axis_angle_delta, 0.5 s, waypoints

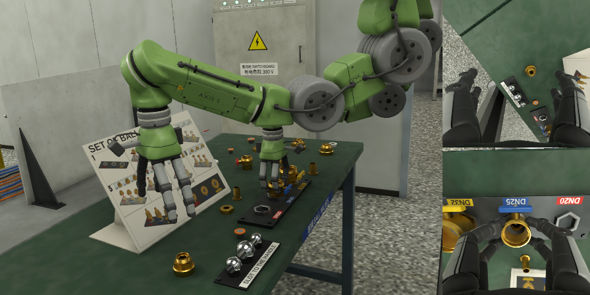R 384 -61 51, -1 -1 -100, 0 100 -1, 30, tips 19 -23 146, 18 23 146, -18 21 145, -18 -22 146. L 414 433 214, 0 0 -100, 86 -51 0, 126, tips 18 74 147, 18 -74 147, -18 -74 147, -18 74 147. Base. Camera -46 1013 532, 47 -83 -29, -88 -47 -8

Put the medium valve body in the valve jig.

right position: -0.2 0.0 -0.3; rotation: 0.34 0.94 0.02 0.1; gripper: 3.8; thumb: 0.0 -0.5 0.0; index: 0.0 0.3 0.0; middle: 0.0 0.4 0.0; ring: 0.0 -0.3 0.0
left position: 0.0 0.0 0.0
base: 0.0 0.0 0.0
